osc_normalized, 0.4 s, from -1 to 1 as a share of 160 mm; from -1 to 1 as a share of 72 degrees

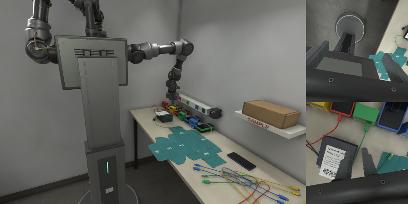R 171 -664 183, 18 -32 -93, -87 -49 0, 21. L 260 -58 639, 0 0 -100, 0 -100 0, 110. Base. Camera -950 96 653, 85 -42 -32, -43 -90 3

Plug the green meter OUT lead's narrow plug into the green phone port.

[-0.218, 0.114, -0.295, -0.008, -0.008, -0.107, 0.62, 0.000, 0.000, 0.000, 0.000, 0.000, 0.000, -1.00, 0.000, 0.000, 0.000]
